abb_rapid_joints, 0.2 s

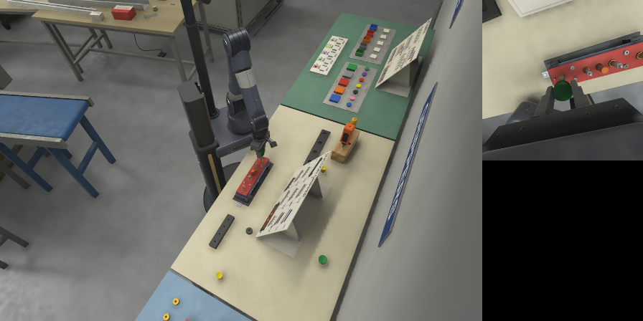R joints 90 14 128 0 38 -38, 59 -241 135, 0 1 -100, -79 -61 -1, 34. Torso joints 577. Base. Camera -300 -1101 1356, 17 57 -81, 92 -39 -9
MoveAbsJ [90.2,14.2,128.1,0.2,38.2,-38.0], vmax, fine, tool0;
g_MoveTo 33.8;
Set_torso [576.5];
Set_base [0.0,0.0,0.0];

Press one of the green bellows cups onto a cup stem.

MoveAbsJ [90.0,15.2,128.3,0.1,36.8,-37.7], vmax, fine, tool0;
g_MoveTo 0.1;
Set_base [0.0,0.1,0.0];
